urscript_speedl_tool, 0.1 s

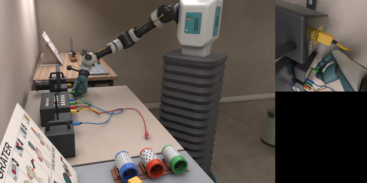R -348 463 1338, -8 6 -99, -8 99 7, 6, tips 15 28 125, 24 49 125, 8 49 127, -10 43 56, -22 42 51. Base. Camera 503, 1 32 95, 100 -4 0

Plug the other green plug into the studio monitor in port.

speedl(in_tool([-0.005, -0.002, -0.005, 0.00, 0.00, 0.00]), a=5)
rq_move(255)
set_thumb([0.000, 0.000, 0.000])
set_index([0.000, 0.000, 0.000])
set_middle([0.000, 0.000, 0.000])
set_ring([0.000, 0.000, 0.000])
set_little([0.000, 0.000, 0.000])
set_base([0.000, 0.000, 0.00])
